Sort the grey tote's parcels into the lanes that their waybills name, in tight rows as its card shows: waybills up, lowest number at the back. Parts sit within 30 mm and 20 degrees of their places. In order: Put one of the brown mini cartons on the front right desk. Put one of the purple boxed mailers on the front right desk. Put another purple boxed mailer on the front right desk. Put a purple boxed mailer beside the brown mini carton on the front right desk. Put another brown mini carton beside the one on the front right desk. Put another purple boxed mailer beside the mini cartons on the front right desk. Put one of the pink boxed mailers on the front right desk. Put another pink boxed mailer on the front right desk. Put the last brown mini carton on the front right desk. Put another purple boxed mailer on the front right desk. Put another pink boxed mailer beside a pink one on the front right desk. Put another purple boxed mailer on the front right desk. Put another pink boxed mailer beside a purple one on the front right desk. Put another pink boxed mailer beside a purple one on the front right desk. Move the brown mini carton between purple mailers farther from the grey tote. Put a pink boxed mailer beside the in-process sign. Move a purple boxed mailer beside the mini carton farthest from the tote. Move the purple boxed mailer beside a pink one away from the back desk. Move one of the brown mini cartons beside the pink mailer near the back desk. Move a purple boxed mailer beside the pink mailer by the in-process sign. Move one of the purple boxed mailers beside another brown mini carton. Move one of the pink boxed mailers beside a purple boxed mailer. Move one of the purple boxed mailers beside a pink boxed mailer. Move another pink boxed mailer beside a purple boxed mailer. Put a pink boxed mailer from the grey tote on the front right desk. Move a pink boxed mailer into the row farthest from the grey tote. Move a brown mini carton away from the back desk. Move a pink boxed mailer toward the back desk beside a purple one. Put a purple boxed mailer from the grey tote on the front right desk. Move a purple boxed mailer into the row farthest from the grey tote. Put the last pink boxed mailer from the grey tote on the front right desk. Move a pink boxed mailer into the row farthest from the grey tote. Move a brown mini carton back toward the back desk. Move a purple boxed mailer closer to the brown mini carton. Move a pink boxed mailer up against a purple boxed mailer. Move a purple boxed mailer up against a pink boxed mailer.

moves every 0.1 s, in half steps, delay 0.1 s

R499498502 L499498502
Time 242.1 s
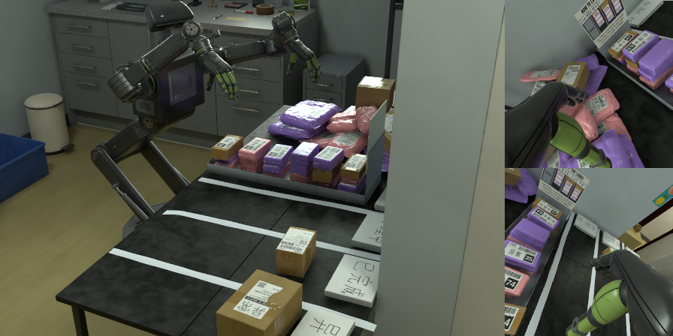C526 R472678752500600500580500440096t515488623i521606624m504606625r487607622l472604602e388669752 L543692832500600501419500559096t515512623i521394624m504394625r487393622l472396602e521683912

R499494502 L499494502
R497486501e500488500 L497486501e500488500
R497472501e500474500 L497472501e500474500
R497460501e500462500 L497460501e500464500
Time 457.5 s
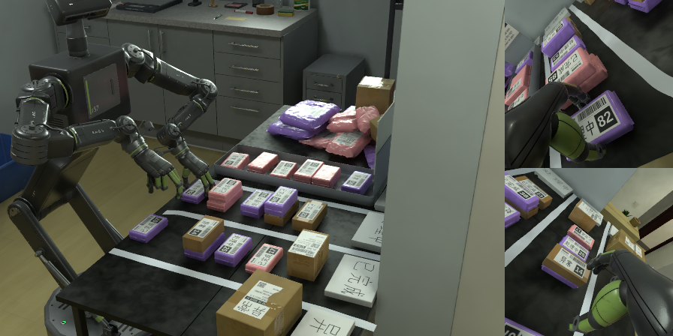C526 R432722655506600497590493456084t515497625i523597626m506596625r490540566l479539559e357661609 L446761729503600503410501543063t515493624i524416625m506415625r490458556l478458551e449700810

hold
L499508504t502472497i499513499m500512498r500499500
L497500503t500491500i500504500m500504500
Lt500501500i500499500m500499500r500501500
L497496503t500503500i500497500m500497500r500501500
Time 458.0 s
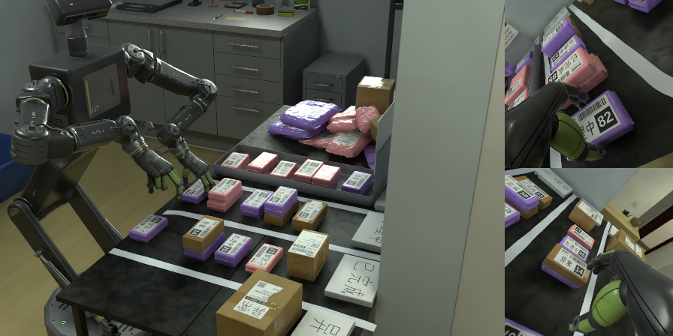C526 R432722655506600497590494456084t515497625i523597626m506596625r490540566l479539559e357661609 L446761729502600503410500543065t515495624i524415625m506414625r490457556l478458551e449700810

L497472503t500505500i500495500m500495500e509486499
L501444504t500510500i500489500m500489500r500501504l500502504e515474501
L514424513t500507500i500491500m500491500l500501503e516460516
L529418527t500503500i500495500m500495500r500501507l501502506e513448536
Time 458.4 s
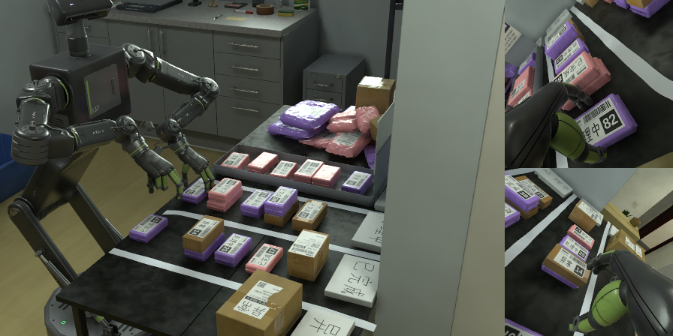C526 R432722655506600497590493456084t515497625i523597626m506596625r490540566l479539559e357660609 L447753730502600503410500543081t515502625i524406625m506406625r490459558l478459553e452695812

L548428544498500499500e502438562
L563446558t500499500r500500504l500500503e487434580
L573470565496500499500l500500502e472438588
L578488569497500497500r500500502l500500502e463444582
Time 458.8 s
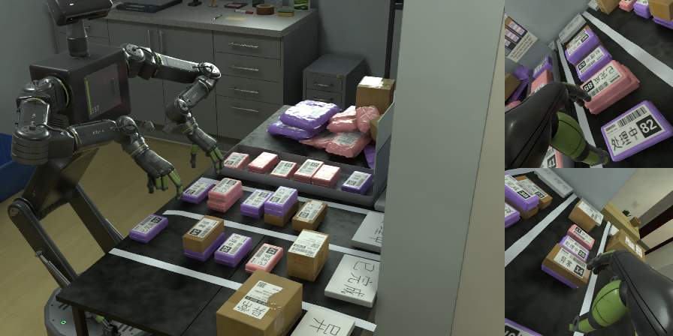C526 R432722655506600497590493456084t515497625i523597626m506596625r490540566l479539559e357660609 L458740740502600503410501543084t515503625i524404625m506404625r490460564l479460558e449682827

L579500572
L577504571499502497500
L577508571497502497500
L577508571
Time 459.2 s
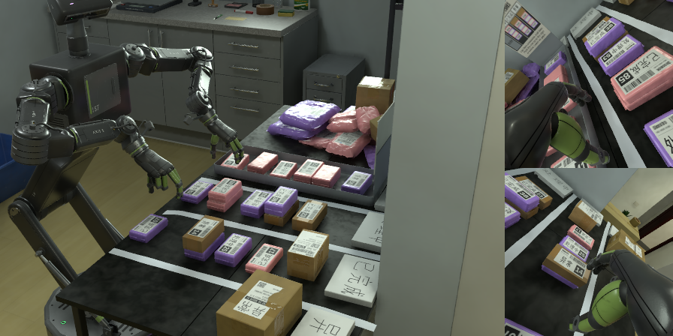C526 R432722655506600497590494456084t515497625i523597626m506596625r490540566l479539559e357660609 L477741757504600501410503543084t515503625i524404625m506404625r490460566l479461559e440672841

L576510569496500499500
L576512569
L574516568497500497500
L573516565
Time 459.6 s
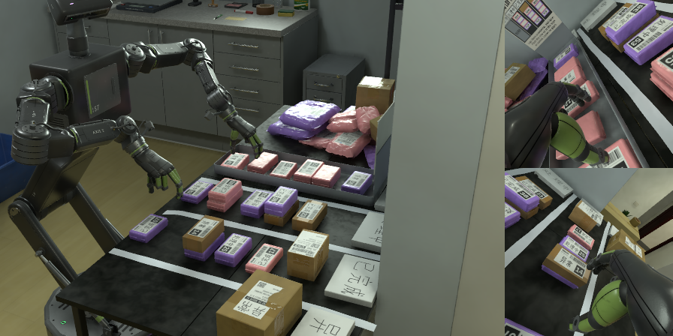C526 R432722655506600497590494456084t515497625i523597626m506596625r490540566l479539559e357660609 L492744770504600499410505544084t515503625i524404625m506404625r490460566l479461559e436668846

L563514558499500497500
L549510547
L525504526499498497500
L506498506
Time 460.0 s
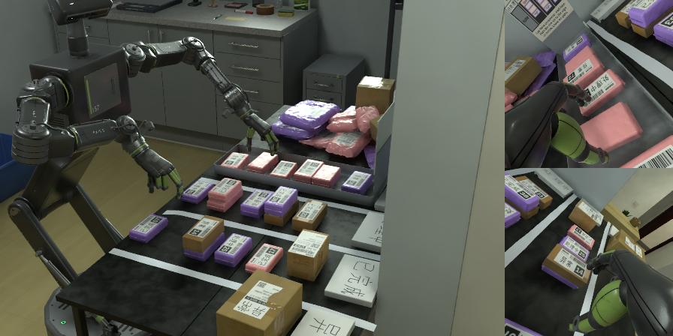C526 R432722655506600497590494456084t515497625i523597626m506596625r490540566l479539559e357660609 L505747781506600497410506543084t515503625i524404625m506404625r490460566l479461559e435668846

hold
hold
hold
L498498499
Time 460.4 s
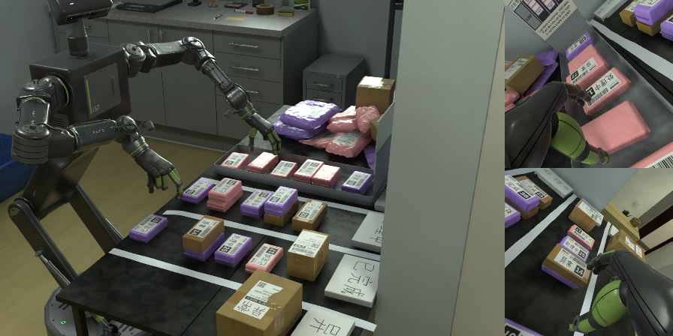C526 R432722655506600497590494456084t515497625i523597626m506596625r490540566l479539559e357660609 L505747781506600497410507543084t515503625i524404625m506404625r490460566l479461559e435668846

hold
L496498499
hold
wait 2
L485522482500506500500t500498500i500502500m500502500
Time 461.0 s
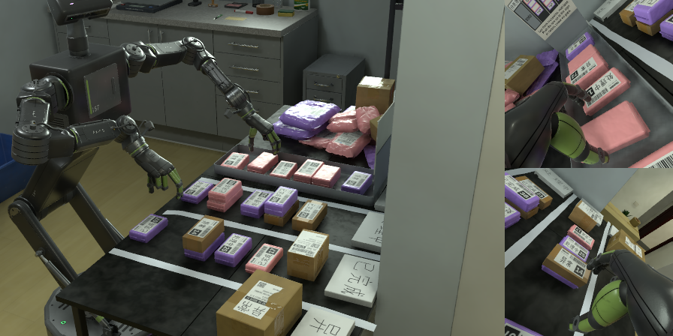C526 R432722655506600497590493456084t515497625i523597626m506596625r490540566l479539559e357660609 L505747781506600497410507543084t515503625i524404625m506404625r490460566l479461559e435668846

L474548470500510500500t501490501i500506501m500505500r500500498l500500499
L479562476t500496500i500503500m500502500r499500500l501500500
L491558490t500489501i500506501m500506500r500500498l500500498e514520484
L494534498t500503499i500498499m500499500r500500501l500500501
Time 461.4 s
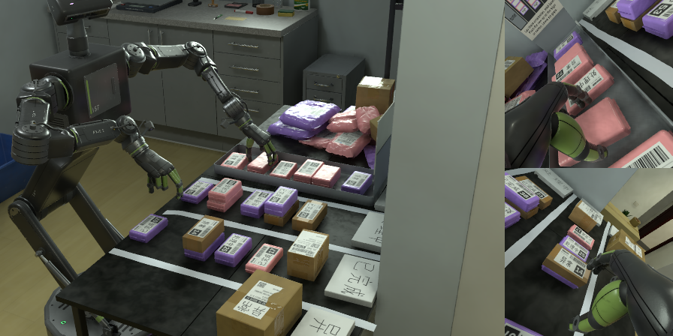C526 R432722655506600497590494456084t515497625i523597626m506596625r490540566l479539559e357660609 L501760777506600497412507547070t515494625i524409626m506409625r490460565l479461558e438673843

L498508499i500498500
hold
Lt500503500
hold
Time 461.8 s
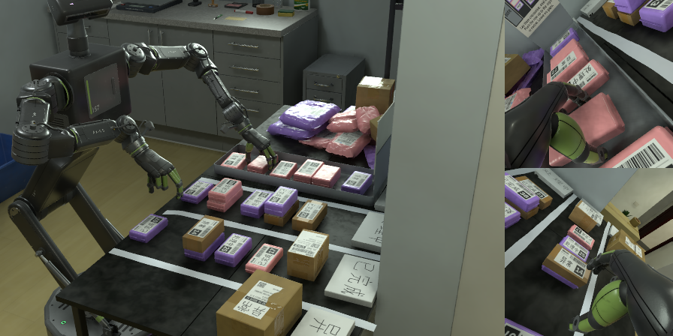C526 R432722655506600497590493456084t515497625i523597626m506596625r490540566l479539559e357660609 L501761777506600497412507547079t515500624i524406626m506406625r490460566l478461560e438674842

hold
hold
L500496500
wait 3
Rt500493500i501506500m500507500 Lt500496500i500504500m500505500
hold
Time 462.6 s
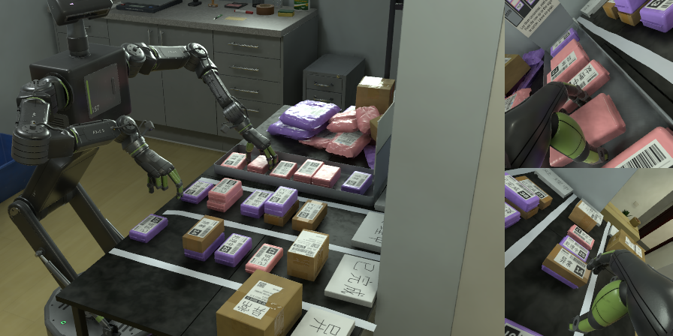C526 R432722655506600497590494456085t515497625i523597626m506596625r490540566l479539559e357660609 L502760777506600497412507547079t515500625i524406626m506406625r490460566l478461560e438674842

Lt500496500i500504500m500505500
Lt500496500i500504500m500505500
Lt500496500i500504500m500505500
Lt500496500i500504500m500505500
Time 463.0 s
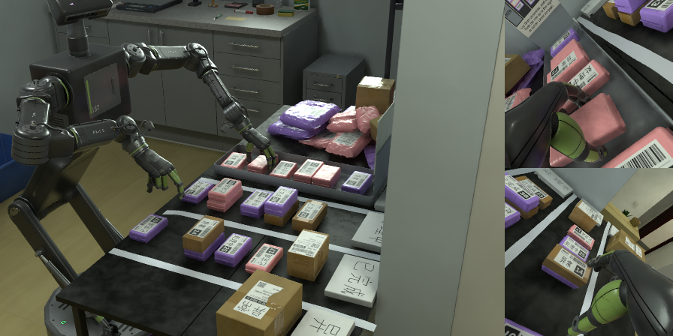C526 R432722655506600497590494456096t515491624i524603625m506603625r490540566l479539559e357660609 L502760777506600497412507547067t515495625i524412626m506413625r490460566l478461560e438674842

Lt499500500i500504500m500501500
Lt500501500i500504500
Lt500495500i500501500m500503500
Lt501480499i499507500m500509499r500500498l501500498
Lt502468496i499512499m500515497r500500497
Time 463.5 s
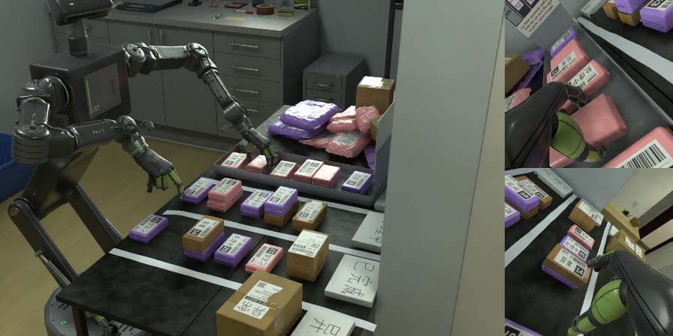C526 R432722655506600497590494456096t515491624i524603625m506603625r490540566l479539559e357660609 L502760777506600497412507547063t515494625i524415626m506415625r490460565l479461559e438674842

Lt502465494i499516498m500516496l501500497
Lt502465494i499518498m500518496r500500497
Lm499519496r500500497l501500498
L498480499m499518496l500500498
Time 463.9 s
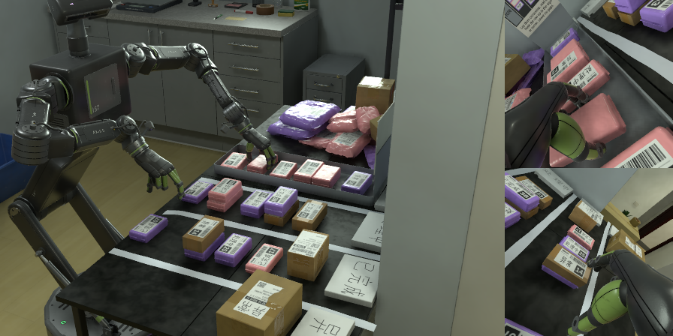C526 R432722655506600497590494456096t515491624i524603625m506603625r490540566l479539559e357660609 L502760777506600497412507547061t515492625i524416625m506416625r490460561l479461556e438674842

L498452499r500500497l500500498
R500496500504502499500 L494426492497500503500
R501494503513504498500 L488414475492496510500r500499497l500499498
R505492504524508498500 L481422457485492518500
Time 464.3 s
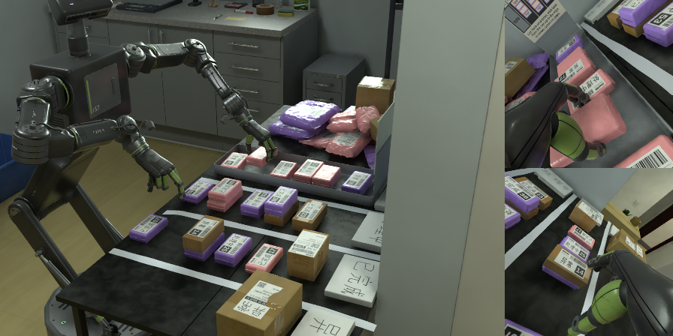C526 R433721656506600504589496454096t515491624i524603625m506603625r490540566l479539559e356660609 L500745773501600493411504544061t515492625i524416625m506416625r490459558l479460553e437668845

R506490506532510498500 L475442445481490523500
R508490507535512497500 L473458438478488526500r499499498l500499498
R508490507535512497500 L472462435478488528500
R507490509537512498500 L472462435478488528500
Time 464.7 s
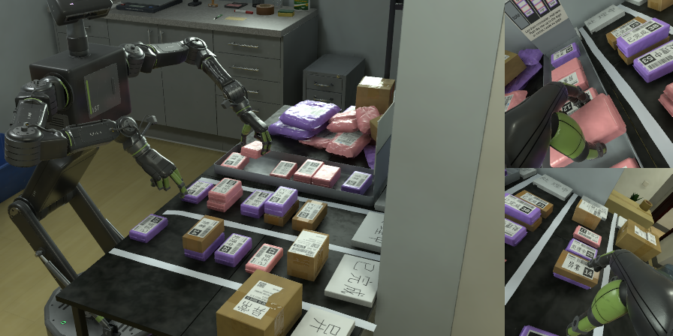C526 R435719658509595528584508447096t515491624i524603625m506603625r490540566l479539559e351662608 L494736760483596476407492537061t515492625i524416625m506416625r490458556l478459551e439668843

R509488510537512498500 L472462435478486528500r500498499l500499499
R507490509537512498500 L472462435478486528500
R508492507536512500500 L472462435476488528500
R507492509535512497500e487504500 L471464437476488528500
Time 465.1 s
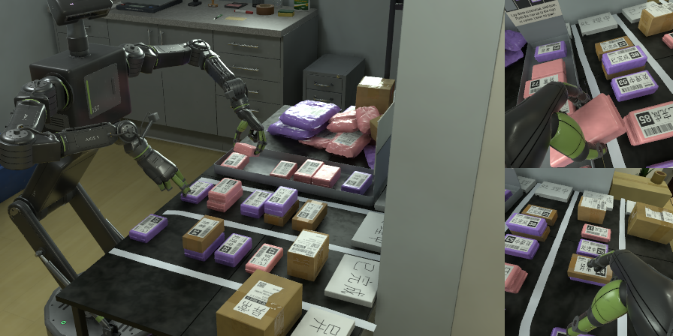C526 R437718661512586549580521444096t515491624i524603625m506603625r490540566l479539559e348663607 L488729747469586460407480531061t515492625i524416625m506416625r490457556l478458551e443669839

R507492509535512497500e485502499 L471466437478486528500e520502477
R507492509537512498500 L469466436478486528500
R509492510537512498500 L469468436476488528500
R509494510537512498500 L469472436476488528500
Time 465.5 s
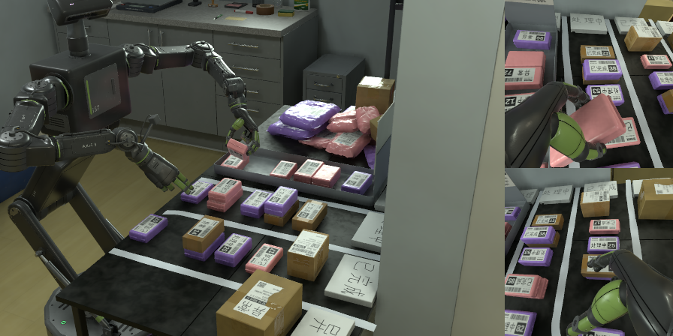C526 R440716664519570569575535444096t515491624i524603625m506603625r490540566l479539559e345665607 L482722732457570443410466526061t515492625i524416625m506416625r490457556l478458551e446670835

R507494509534512499500 L471472437478488526500
R507494511534512499500 L469474436478488526500
R507496511537512498500 L469474436478486528500
R507496511537512498500 L469476436478486528500
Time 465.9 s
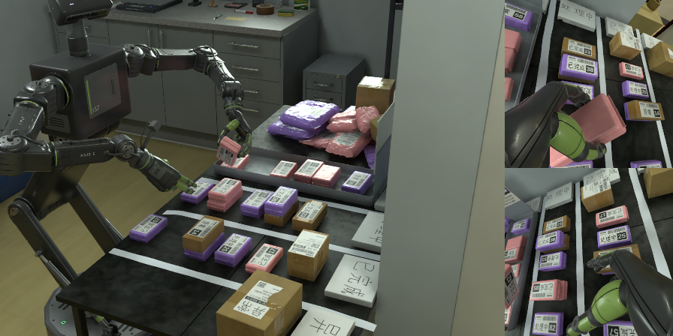C526 R442715667526549583570549449096t515491624i524603625m506603625r490540566l479539559e343668607 L475715718451550428416452524061t515492625i524416625m506416625r490457556l478458551e450674830

R509496511535512497500 L467476436476488528500e516512472
R508496513535512497500 L467478436476488528500e515516469
R508496513537512498500 L469478436478486528500e514522467
R508496513536512500500 L467480436478486526500e513528462
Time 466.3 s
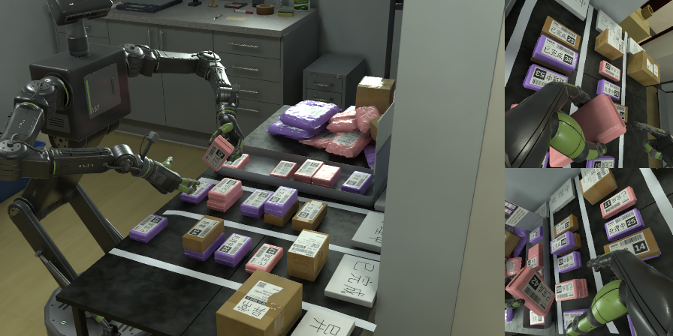C526 R445713670536522591566563459096t515491624i524603625m506603625r490540566l479539559e342671608 L468709701451523416426438526061t515492625i524416625m506416625r490457556l478458551e453677823

R508498513534512499500 L467480438476488526500e511530462
R506498513532512498500 L469482443478488526500e509530463
R506496513528510499500 L473484450481490523500
R503496510520506498500 L480488466488492515500
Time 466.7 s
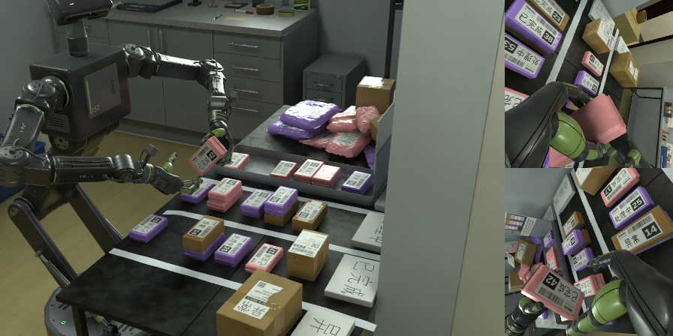C526 R447712673543502590564571469096t515491624i524603625m506603625r490540566l479539559e342676609 L462705689456502410436430531061t515492625i524416625m506416625r490457556l478458551e455684816

R501498504
hold
L499496504498500499500
hold
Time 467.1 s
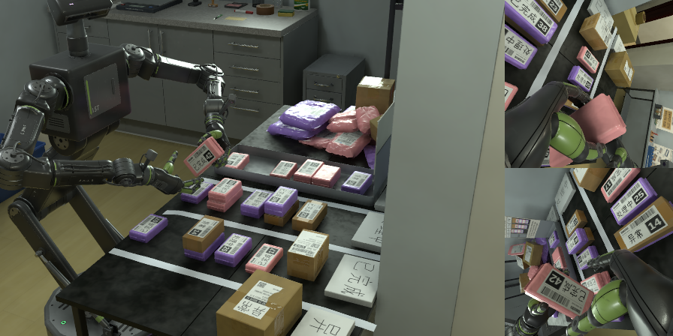C526 R447712673543500590564571470096t515491624i524603625m506603625r490540566l479539559e341677609 L462705688457500410436429530061t515492625i524416625m506416625r490457556l478458551e455686814

hold
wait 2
R498496506 L499500502
hold
hold
